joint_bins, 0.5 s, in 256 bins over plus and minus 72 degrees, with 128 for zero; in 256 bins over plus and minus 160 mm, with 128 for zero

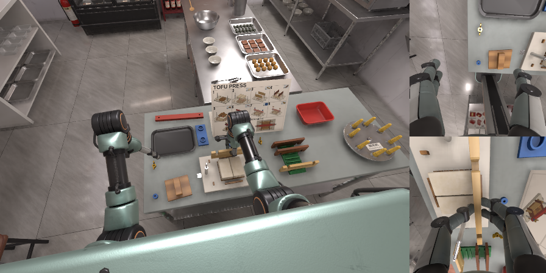R joints 14 -5 76 -5 -90 1, 494 -203 922, 0 0 -100, 100 0 0, 6, tips 0 -12 145, 12 11 146, -12 11 146. L joints 9 -10 107 -11 -115 87, 448 195 1056, 0 0 -100, 0 -100 0, 126, tips 0 75 145, 12 -74 147, -12 -74 147. Torso joints 942. Base. Camera 122 -11 1689, 52 -9 -85, -17 -99 0

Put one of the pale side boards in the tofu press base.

128 127 127 127 129 128 0 128 128 128 128 128 128 128 128 128 128 128 128 128 128 128 255 128 128 128 128 128 128 128 128 128 128 128 128 128
